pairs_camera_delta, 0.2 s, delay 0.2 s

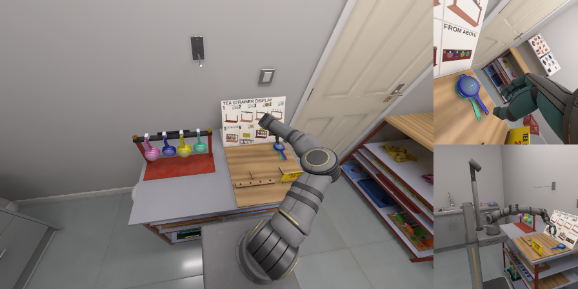R 370 -15 822, 20 72 67, 94 -34 9, 28, tips 13 20 104, 18 60 106, 3 60 105. Base. Head -8 47. Camera 1553, 0 -68 -73

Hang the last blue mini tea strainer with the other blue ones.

position x=+51 y=+40 z=+52 rotation rx=+4.9 ry=-1.4 rz=+14.3 thumb thumb_x=+0 thumb_y=+0 thumb_z=+0 | base forward=+0 left=+0 turn_left=+0.0
